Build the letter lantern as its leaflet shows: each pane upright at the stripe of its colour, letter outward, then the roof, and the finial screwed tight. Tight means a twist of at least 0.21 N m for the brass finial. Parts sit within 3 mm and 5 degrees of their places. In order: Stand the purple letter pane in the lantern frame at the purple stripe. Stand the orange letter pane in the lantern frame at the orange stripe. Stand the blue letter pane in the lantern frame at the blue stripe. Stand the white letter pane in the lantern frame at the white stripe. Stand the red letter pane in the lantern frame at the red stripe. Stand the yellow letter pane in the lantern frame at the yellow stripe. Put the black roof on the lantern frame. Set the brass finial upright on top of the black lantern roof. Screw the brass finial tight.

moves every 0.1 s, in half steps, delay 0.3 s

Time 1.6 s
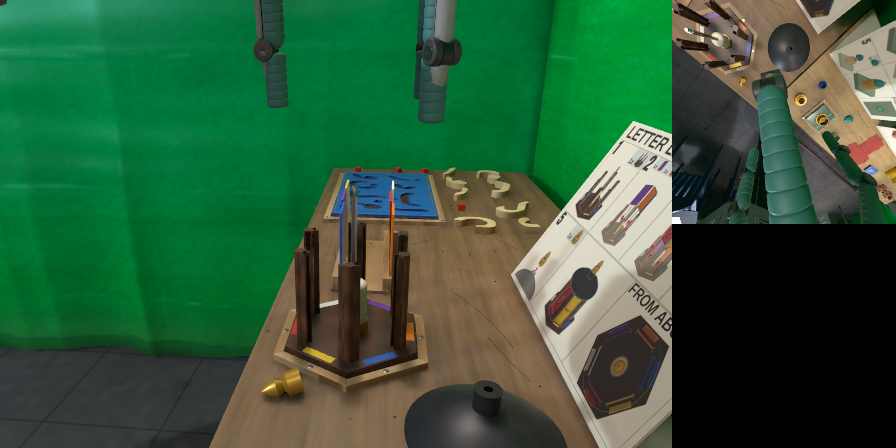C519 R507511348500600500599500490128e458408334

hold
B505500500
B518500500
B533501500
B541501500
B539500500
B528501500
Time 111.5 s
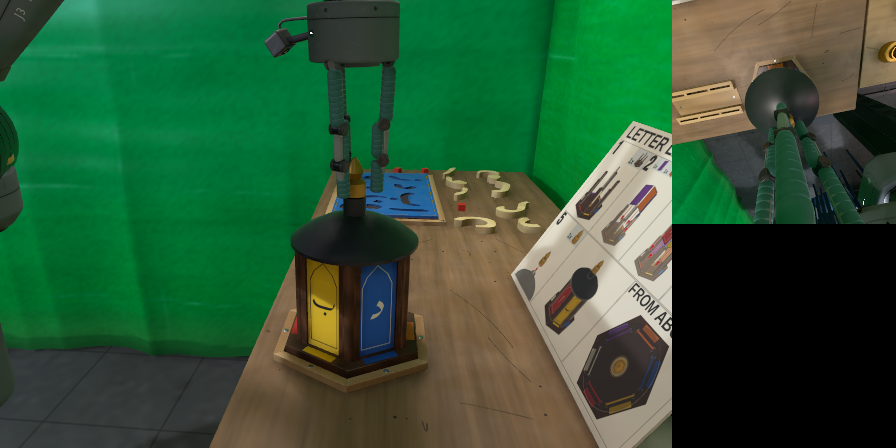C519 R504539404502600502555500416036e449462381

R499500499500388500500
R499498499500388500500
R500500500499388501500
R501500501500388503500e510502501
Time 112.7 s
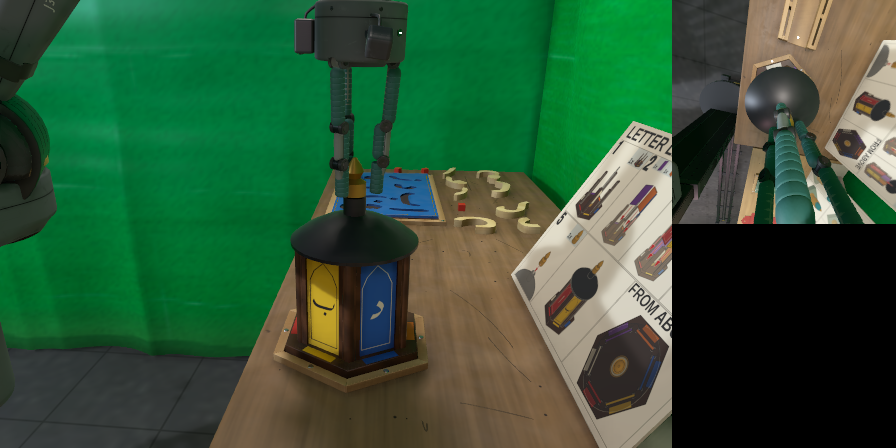C519 R504539404498600501560500580036e453459379

hold
hold
hold
R500500500500506500493
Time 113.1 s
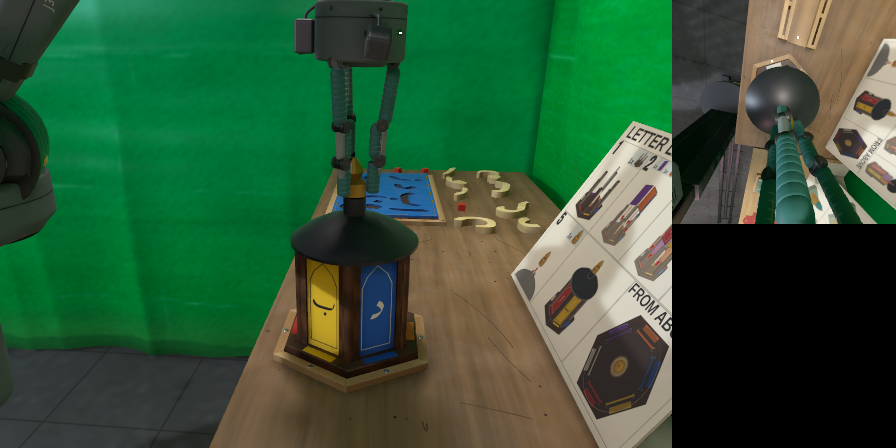C519 R504539404498600501561500579027e453459379

R500500500500548500504
R500500500500590500500
R501500501499608499500
R501500501499612499500
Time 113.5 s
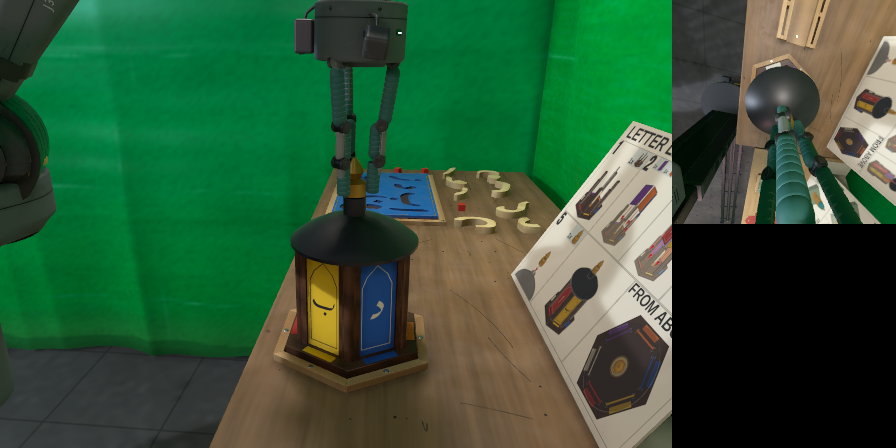C519 R504539404498600501566501575027e453459379

R501500501500614500500
R501500501500612500500
R501500501501612499500
R501500501501614499500
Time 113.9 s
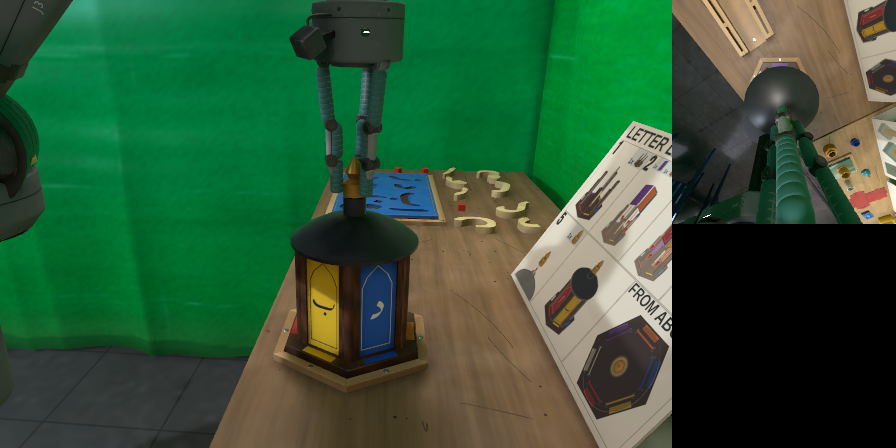C519 R504539404499600502600501502027e451460379

R501500501500612500500e492514506
R503500500499612499500
R503500500500612497500
R503500500500612497500
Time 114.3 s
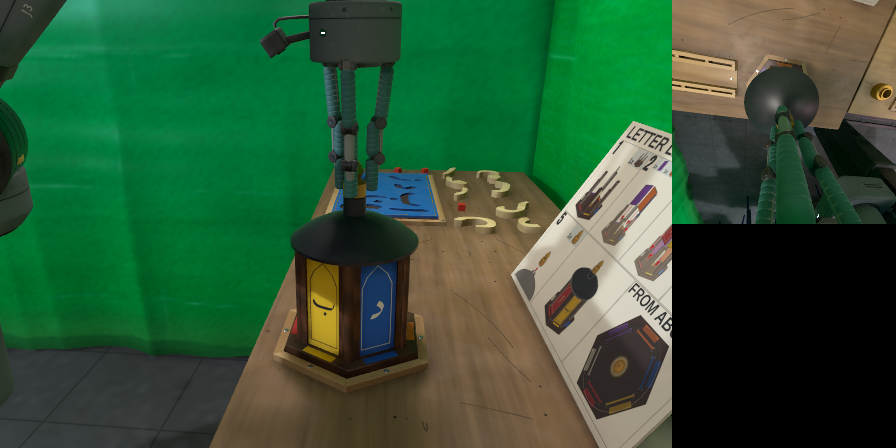C519 R504539404501600502566501425027e450461380

R503500500500614497500
R503500500500614497500
R503500500500612497500
R503500500500612497500
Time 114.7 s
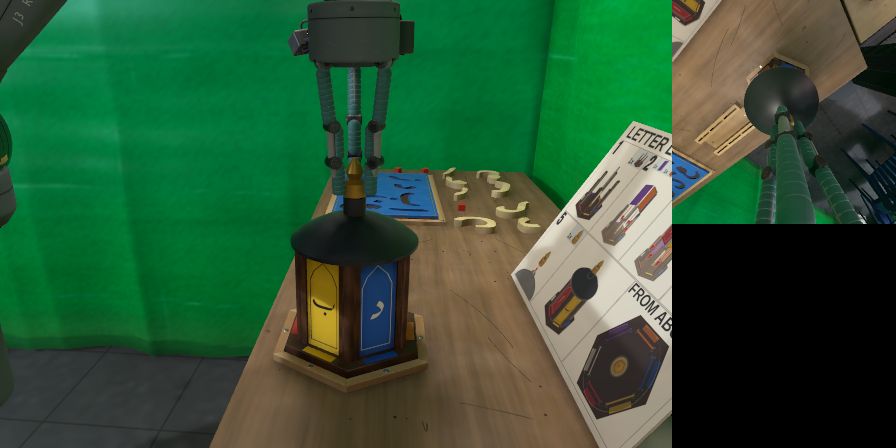C519 R504539404502600500487500401027e449464382

R501500499499612499500
R501500499499612499500
R501500499499612499500e503520505
R501500499499614499500
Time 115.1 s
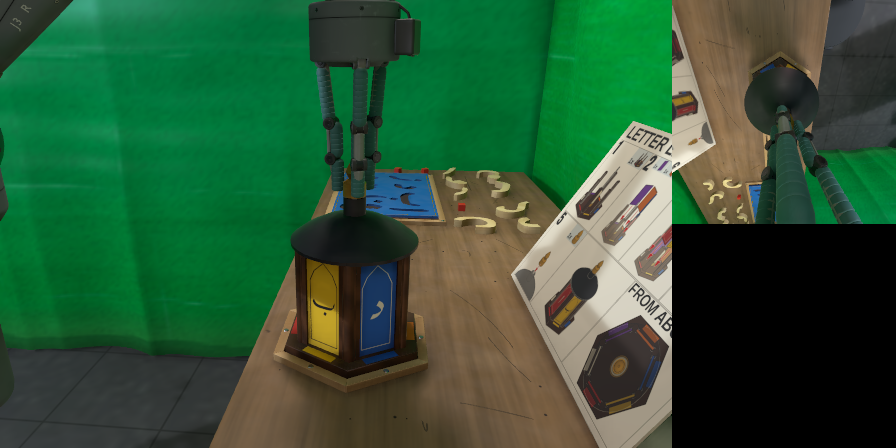C519 R504539404501600499416500446027e449466382

R501500499497614497500
R501500499499612499500
R501500499499612499500
R501500499499604499500
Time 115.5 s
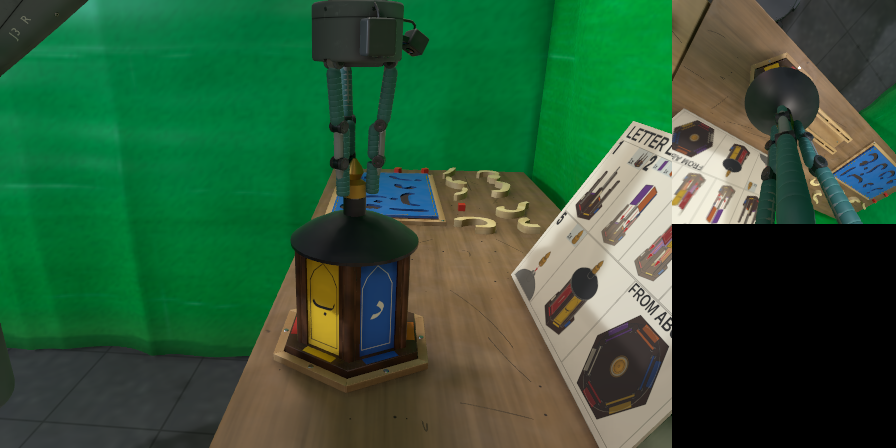C519 R504539404499600498404500529027e450469383

R501500499499564499500
R501500499497522500500
hold
R501500499500500500500
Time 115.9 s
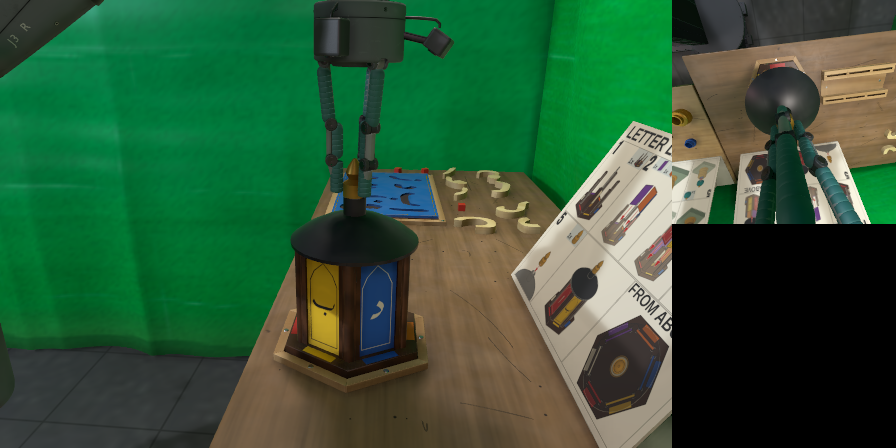C519 R504539404498600499453500588027e451472384

hold
hold
R501500499500500500510
R501500499500500500509
hold
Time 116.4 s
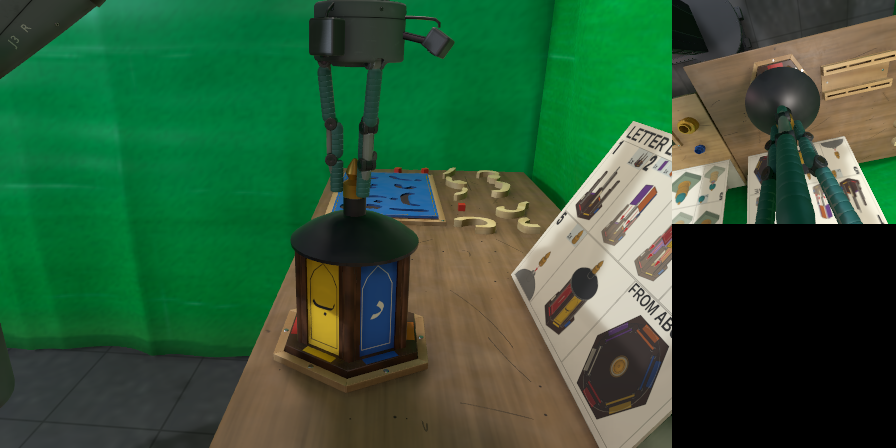C519 R504539404498600499457500590027e451472384

hold
R497500503500492500500
R499500501500452500500
R500500500500408500500
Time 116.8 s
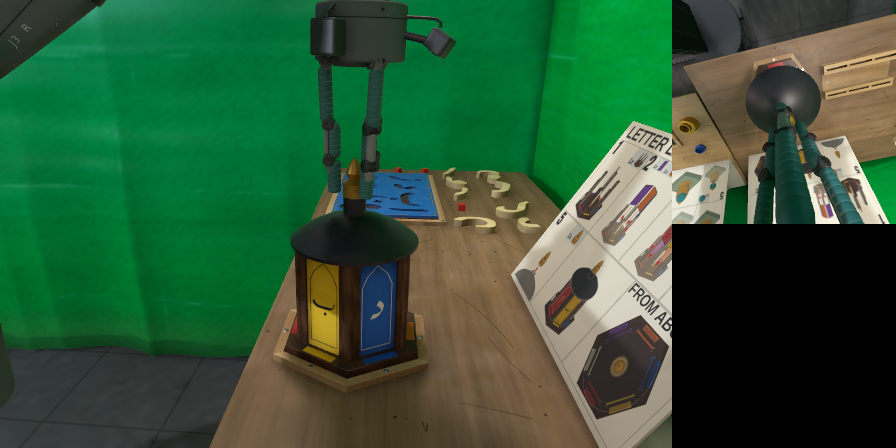C519 R505539404498600499457501590036e452472384

R500500500499390501500
R500500500499388501500
R500500500501388501500
R500500500501388501500e493492496
